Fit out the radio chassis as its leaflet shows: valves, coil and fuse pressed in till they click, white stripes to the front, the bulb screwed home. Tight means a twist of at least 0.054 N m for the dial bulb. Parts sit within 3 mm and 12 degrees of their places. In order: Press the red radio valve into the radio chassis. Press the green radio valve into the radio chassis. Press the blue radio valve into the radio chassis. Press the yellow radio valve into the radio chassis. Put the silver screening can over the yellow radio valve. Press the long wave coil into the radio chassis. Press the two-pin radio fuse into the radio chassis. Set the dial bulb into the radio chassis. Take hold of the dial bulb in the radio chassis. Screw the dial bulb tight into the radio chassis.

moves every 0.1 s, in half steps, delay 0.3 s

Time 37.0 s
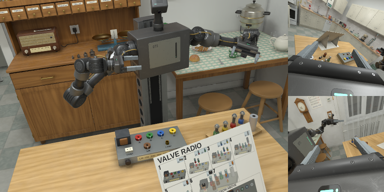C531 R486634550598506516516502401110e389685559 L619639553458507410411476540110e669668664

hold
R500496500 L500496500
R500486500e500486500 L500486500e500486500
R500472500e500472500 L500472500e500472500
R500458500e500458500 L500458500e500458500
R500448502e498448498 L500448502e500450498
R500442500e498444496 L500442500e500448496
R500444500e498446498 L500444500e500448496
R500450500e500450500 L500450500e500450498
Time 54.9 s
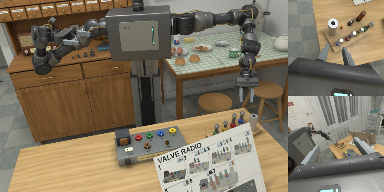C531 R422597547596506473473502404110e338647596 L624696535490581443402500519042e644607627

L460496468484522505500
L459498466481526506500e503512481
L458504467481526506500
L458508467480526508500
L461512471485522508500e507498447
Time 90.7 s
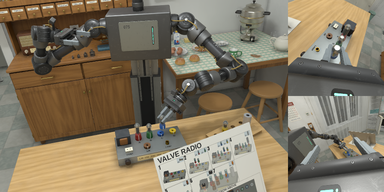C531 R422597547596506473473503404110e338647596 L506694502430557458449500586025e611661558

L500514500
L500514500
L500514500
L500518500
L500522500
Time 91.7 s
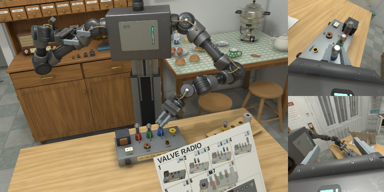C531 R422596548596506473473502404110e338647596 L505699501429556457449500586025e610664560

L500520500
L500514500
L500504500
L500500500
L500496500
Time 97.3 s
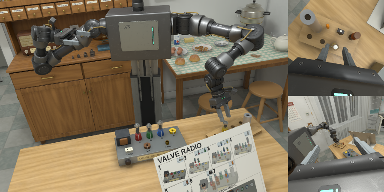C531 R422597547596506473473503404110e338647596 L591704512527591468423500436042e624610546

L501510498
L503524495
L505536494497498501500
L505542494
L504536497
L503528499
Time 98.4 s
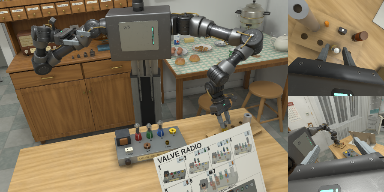C531 R422597547596506473473502404110e338647596 L592714511527591467424499435042e624616546

L499500502500500500473
hold
L500500500
hold
hold
hold
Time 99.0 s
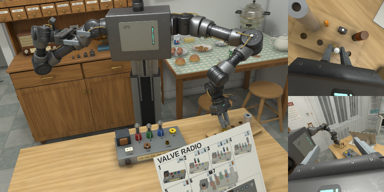C531 R422597547596506473473502404110e338647596 L592714511527591467424499436025e623616546

L500496500
L500490500
L500478500
L500464500
L500460500
L502468501
L500482500
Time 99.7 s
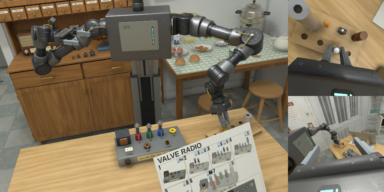C531 R422597547596506473473503404110e338647596 L592713511527591467423499436025e624615546

L500492500
hold
hold
hold
L494498499500506500500
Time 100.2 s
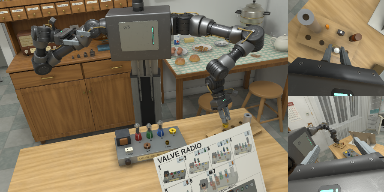C531 R422597547596506473473503404110e338647596 L593706511527591467424499436025e625612547

L487496498500514500500e498490499
L479494496500524500500e503492504
L473490495500530500500
L467490494500536500500
L463488493500542500500
L465490493500544500500
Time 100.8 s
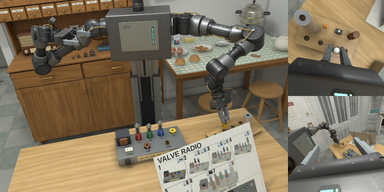C531 R422597547596507473473502404110e338647596 L590706510524591465419499442025e625611547

L464490495500544500500
L464490495499542502500
L464490495500542500500
L466490496500542500500
L465492498500544500500
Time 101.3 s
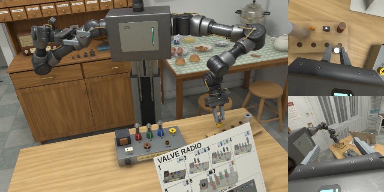C531 R422597547596506473473502404110e338647596 L582703509512591459404500472025e627611550

L465492498499544502500e512496520
L466492496499544502500
L466490496499542502500
L465494498500544500500
L465492498500544500500
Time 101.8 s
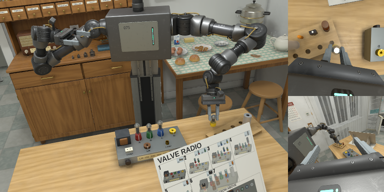C531 R422597547596506473473503404110e338647596 L574701508497591458400500507025e630611554

L466492496500544500500
L467492499500542500500
L465492498500542500500
L464494500500542500500
L464494500500544500500
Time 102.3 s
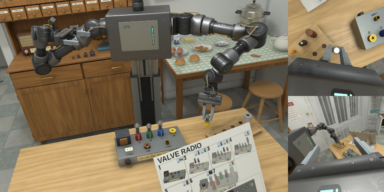C531 R422597547596506473473503404110e338647596 L566699507482591461409500542025e631611556

L464494500500544500500
L462494499500544500500e487488478
L462494499500542500500e481492475
L462494499500542500500e481490472
L460494500502542501500
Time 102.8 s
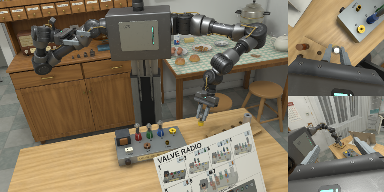C531 R422597547596506473473502404110e338647596 L556698507469591471432500574025e629610552

L458494499502544501500
L454494497500544500500
L452496498500542500500
L443496498500542500500
L434496498500542500500
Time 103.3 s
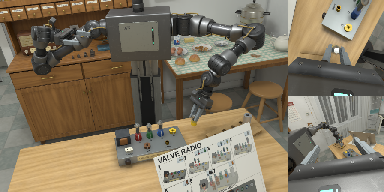C531 R422596547596506473473502404110e338647596 L548697507461591483459500591025e624609546

L428496495500534500500
L431498494500522500500
L449498494
L470500498499504502500
L489500499
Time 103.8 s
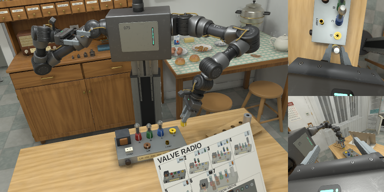C531 R422597547596507473473502404110e338647596 L534696506458591497492500600025e613608535

L497500501
L500498500500500500500
hold
hold
L491504500
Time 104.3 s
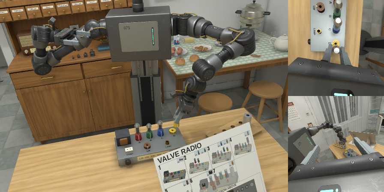C531 R422596547596507473473502404110e338647596 L526696505457590498497500600025e608609531

L481506502
L475512501501500498500
L478516500
L484518501
L491516500
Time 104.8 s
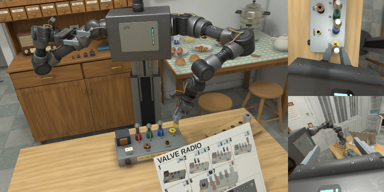C531 R422596547596507473473502404110e338647596 L524696505457590499497500600025e605609529

L497512501
L500512500
L500514500
L500516500
L500518500
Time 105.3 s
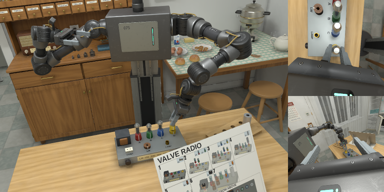C531 R422597547596506473473502404110e338647596 L521700505458591499497500600025e603611528

L500520500
L500524500
L500528500
L500528500
L500524500
